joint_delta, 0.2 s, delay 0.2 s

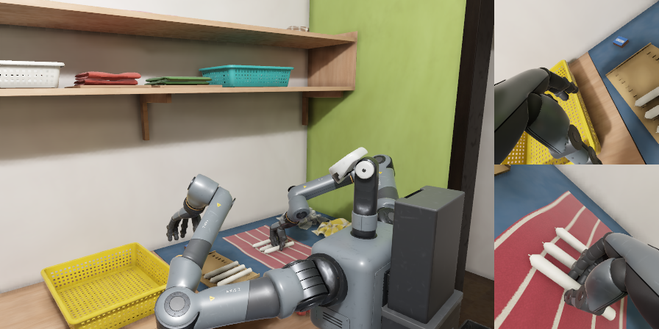R joints 121 81 -124 114 -105 48 -110, 544 -211 22, 0 -1 -100, 99 -12 0, 13, tips 16 30 124, 25 60 125, 6 60 124, -14 59 121. L joints 44 76 -10 130 74 -98 53, 513 248 201, 0 0 -100, -100 0 0, 96, tips 17 13 122, 29 -106 123, 6 -107 125, -18 -107 121. Torso joints 463. Base. Camera -389 834 663, 72 -67 -20, -69 -73 -2

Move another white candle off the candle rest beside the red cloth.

R490488504478508493489487t501512497i499494498m500498499r500497499 L500500499499500500500500 B500500500
